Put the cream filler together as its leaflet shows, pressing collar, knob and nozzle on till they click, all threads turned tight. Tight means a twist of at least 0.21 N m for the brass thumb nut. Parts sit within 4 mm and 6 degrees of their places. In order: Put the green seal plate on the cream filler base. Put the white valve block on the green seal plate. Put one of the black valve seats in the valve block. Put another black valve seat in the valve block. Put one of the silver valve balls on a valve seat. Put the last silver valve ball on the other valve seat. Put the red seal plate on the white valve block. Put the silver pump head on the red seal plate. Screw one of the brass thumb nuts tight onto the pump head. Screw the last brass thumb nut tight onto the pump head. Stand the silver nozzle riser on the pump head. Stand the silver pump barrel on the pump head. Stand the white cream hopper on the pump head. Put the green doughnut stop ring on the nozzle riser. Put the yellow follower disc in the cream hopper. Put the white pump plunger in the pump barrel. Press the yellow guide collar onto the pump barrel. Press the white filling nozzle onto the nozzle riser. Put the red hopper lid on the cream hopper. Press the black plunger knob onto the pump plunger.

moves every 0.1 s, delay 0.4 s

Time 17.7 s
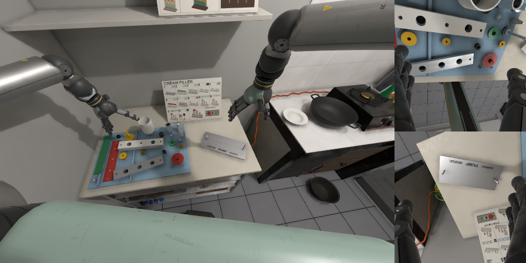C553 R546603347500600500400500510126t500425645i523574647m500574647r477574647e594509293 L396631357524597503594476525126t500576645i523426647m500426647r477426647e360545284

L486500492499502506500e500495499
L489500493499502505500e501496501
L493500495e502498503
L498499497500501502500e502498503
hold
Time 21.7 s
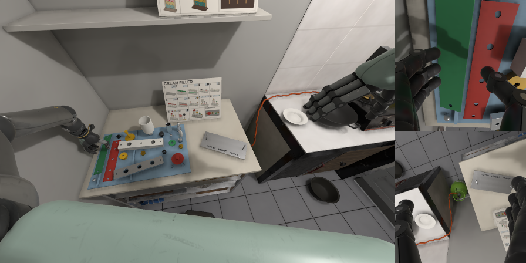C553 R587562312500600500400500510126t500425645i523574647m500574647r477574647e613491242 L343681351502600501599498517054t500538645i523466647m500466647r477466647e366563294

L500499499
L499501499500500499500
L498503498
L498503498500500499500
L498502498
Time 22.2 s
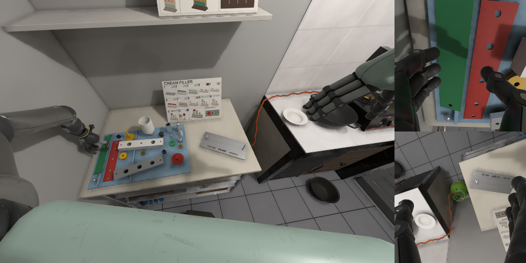C553 R586562312500600500400500510126t500425645i523574647m500574647r477574647e613491242 L343681351502600501599498517054t500537645i523465647m500466647r477466647e366563294

L498502497500500499500
L498503497501499499500
L498503497501499499500
L498503497500500498500
L498503498
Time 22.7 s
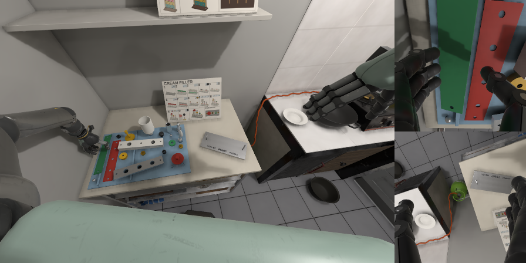C553 R586562312500600500400500510126t500425645i523574647m500574647r477574647e613491241 L342683351504600500598496517054t500537645i523465647m500466647r477466647e367565294

L498503498
L500503499
L501503499
L501503499
L501503499
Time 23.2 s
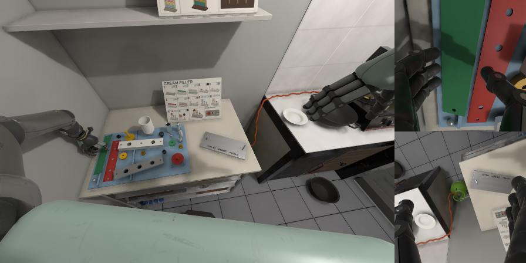C553 R586562312500600500400500510126t500425645i523574647m500574647r477574647e613491242 L340685350506600501598494518054t500537645i523465647m500466647r477466647e368568295

L501504498
L500504498
L500503499
L501503500
L501503499
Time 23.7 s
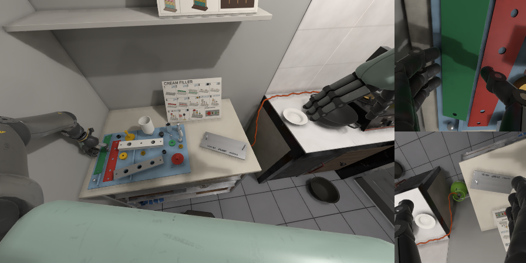C553 R586562312500600500400500510126t500425645i523574647m500574647r477574647e613491241 L340688350506600501598494518054t500537645i523465647m500466647r477466647e369570296

L501503498
L501504498
L501498499m500499500
Lr500499500
L500499499
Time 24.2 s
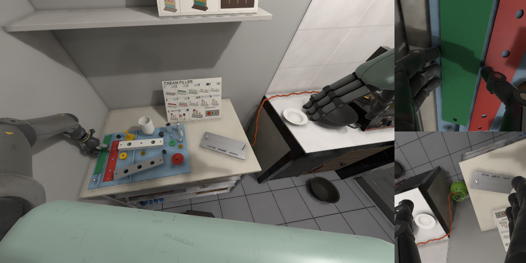C553 R586562312500600500400500510126t500425645i523574647m500574647r477574647e613491241 L340691350506600501598494518054t500537645i523465647m500466647r477466647e370572296

hold
hold
hold
Lt500498500i500501500m500502500r500502500
Lt500495500i500505500m500505500r500505500
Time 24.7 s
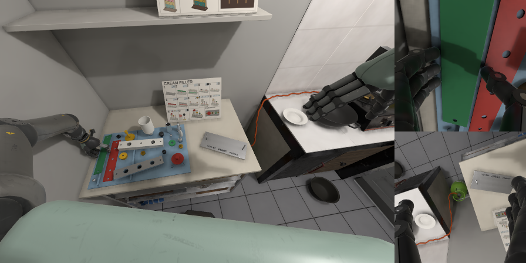C553 R586562312500600500400499510126t500425645i523574647m500574647r477574647e613491242 L340691350506600501598494518055t500537645i523465647m500465647r477465647e370572296

Lt500492500i500509500m500508500r500508500
Lt500489500i500511500m500510500r500511500
Lt500499500i500506500m500505500r500506500
L501500499t500501500i500506500m500502500r500502500
Lt500494498i500503499m500503499r500503499
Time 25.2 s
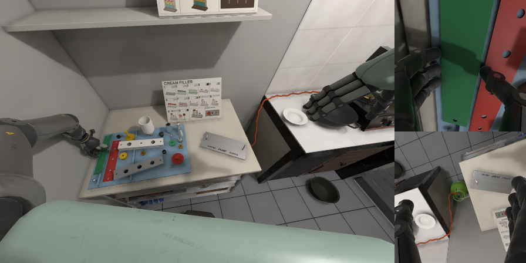C553 R586562312500600500400500510126t500425645i523574647m500574647r477574647e613491241 L340691350506600501598494518050t500535645i523468647m500468647r477468647e370572296

Lt500488497i500505498m500505498r500505498
L502500499500500499500t500484496i500507498m500507498r500507498
hold
Lt500486497r500508498
hold
hold
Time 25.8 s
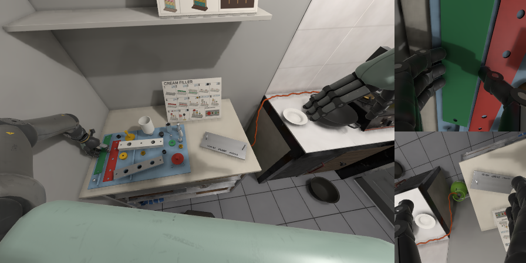C553 R586562312500600500400499510126t500425645i523574647m500574647r477574647e613491242 L340691350506600501598494518043t500533645i523473647m500472647r477472647e370572296

L501490499
L501480499
L501468498
R501500498 L502459498
L502455498
L504455499500499500500
L513457500500497501500
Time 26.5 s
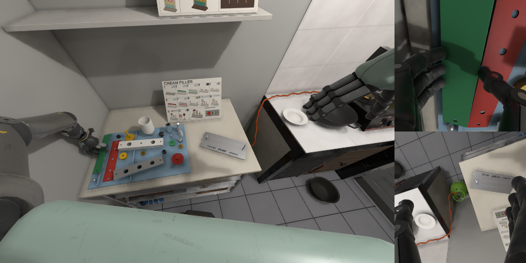C553 R586562312500600500400500510126t500425645i523574647m500574647r477574647e613491241 L340687350507600501598493518043t500533645i523472647m500472647r477472647e369569295

L524460501499495501500
L536470502499492501500
L546480503499490502500e497496496
L552489503499489503500
L555494503499488502500
